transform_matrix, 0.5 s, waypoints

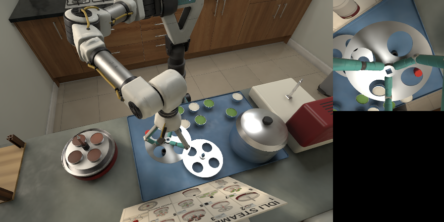R 628 -311 129, 0 0 -100, -90 -43 0, 18, tips 0 -15 166, 14 8 167, -14 8 167. Base. Camera 922 -424 734, -58 22 -79, 36 93 -1
matrix: 0.429 -0.903 0.003 0.628 -0.903 -0.429 0.001 -0.311 0.000 -0.003 -1.000 0.129; gripper: 0.018; thumb: 0.000 -0.015 0.166; index: 0.014 0.008 0.167; middle: -0.014 0.008 0.167
base: 0.000 0.000 0.000

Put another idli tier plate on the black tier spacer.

matrix: 0.364 -0.931 0.005 0.551 -0.931 -0.364 -0.003 -0.496 0.004 -0.003 -1.000 0.175; gripper: 0.004; thumb: 0.000 -0.007 0.162; index: 0.001 0.002 0.160; middle: 0.000 0.004 0.161
